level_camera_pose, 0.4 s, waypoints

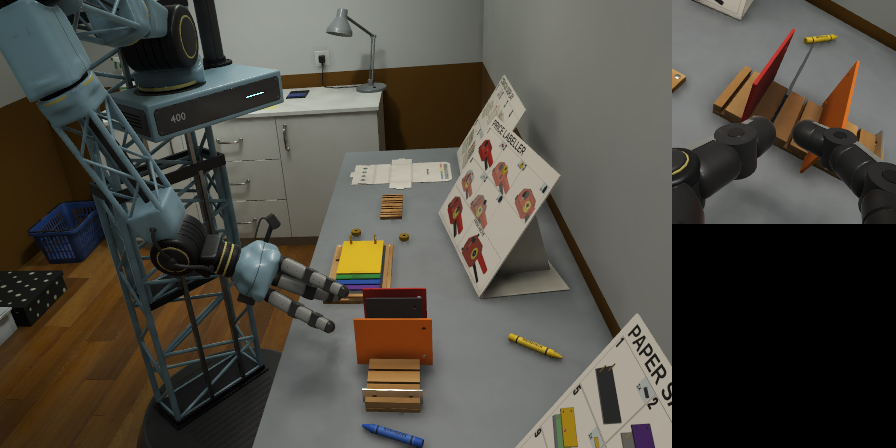R -67 570 879, 88 46 6, 21 -28 -94, 11, tips 0 -18 175, 30 122 159, 0 16 178, -30 125 157. Camera 704, -4 44 90, 100 9 0
R483643470588546506521472406011t500500500i500500500m500500500r500500500

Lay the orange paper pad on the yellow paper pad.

R486644457582556491492496400012i500503497r500499501
